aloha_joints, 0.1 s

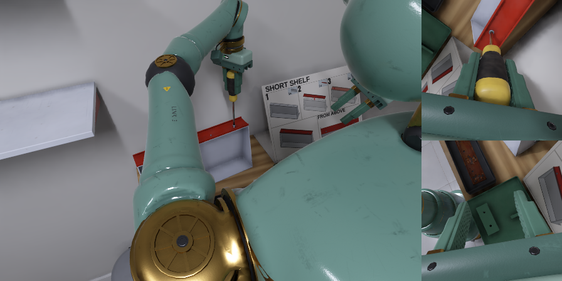R joints 83 80 -79 120 -82 70 -66, 394 -248 1140, 14 65 -75, 98 -20 1, 54. L joints 103 0 -88 47 -125 121 128, 564 18 1187, 0 -1 -100, 85 52 -1, 29. Torso joints 420. Base. Camera -80 229 1568, 74 -15 -66, -25 -97 -7
[1.797, -0.005, -1.533, 0.812, -2.186, 2.105, 2.226, 0.26, 1.447, 1.399, -1.381, 2.091, -1.431, 1.222, -1.155, 0.49, 0.420, 0.000, 0.000, 0.000]

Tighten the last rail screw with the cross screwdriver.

[1.815, -0.016, -1.592, 0.789, -2.113, 2.071, 1.726, 0.00, 1.448, 1.398, -1.381, 2.088, -1.430, 1.224, -1.156, 0.49, 0.420, 0.000, 0.000, 0.000]
